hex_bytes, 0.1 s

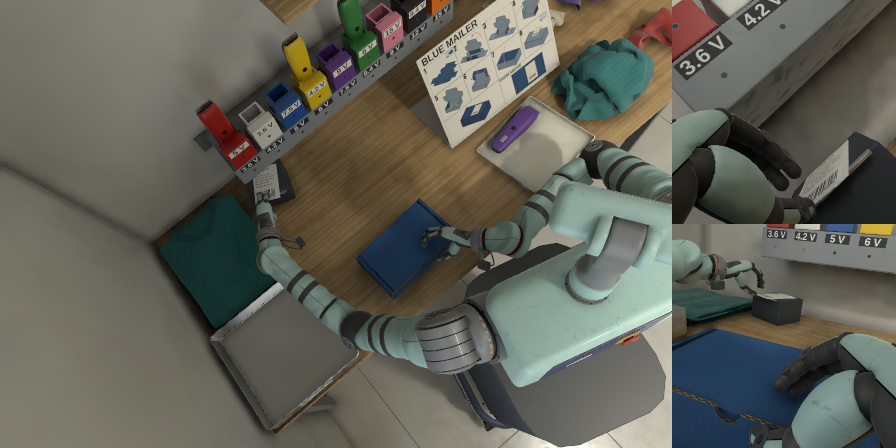R 24 1186 344, -62 72 -31, -64 -23 73, 35, tips 14 21 103, 18 66 105, 3 72 105. L -426 1169 513, -20 71 68, 20 71 -68, 16, tips 13 -25 105, 17 -54 105, 3 -54 105. Base. Camera 1268, -18 92 34, 98 19 0

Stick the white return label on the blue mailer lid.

80080080080080080091880080080080080080080080080080580288E8008008009C680084C8018007BC7FF8007B3800800800800
